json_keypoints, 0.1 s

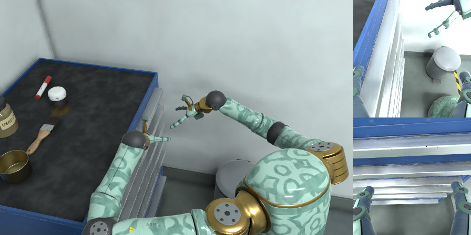R 550 4 841, 56 59 -59, 72 -69 0, 83, tips 0 -49 96, 0 49 97. L 469 143 889, 55 -55 -62, -71 -71 0, 83, tips 0 58 91, 0 -57 92. Camera -183 456 1609, 63 -40 -67, -53 -85 0
{"right": {"points": [482.4, -66.5, 911.7, 512.5, 39.4, 841.3, 587.1, -31.9, 841.5], "thumb": [0.0, -49.2, 96.1], "index": [0.0, 49.2, 96.8]}, "left": {"points": [403.5, 209.6, 963.9, 432.9, 106.6, 889.2, 506.0, 179.5, 888.7], "thumb": [0.0, 57.7, 91.4], "index": [0.0, -56.8, 92.1]}}

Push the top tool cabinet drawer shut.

{"done": true}
